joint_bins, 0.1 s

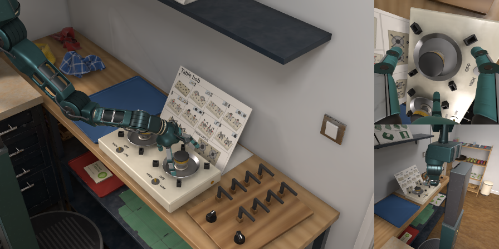R joints 64 39 61 41 -61 127, 423 -501 133, 25 -10 -96, -91 31 -27, 148, tips 0 -85 152, 73 42 152, -72 42 152. Torso joints 793. Base. Camera -404 -1516 1343, 51 59 -63, 76 -66 0

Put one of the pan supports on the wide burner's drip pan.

128 128 133 127 125 131 248 128 137 128 124 125 128 132 126 128 128 128 128 128
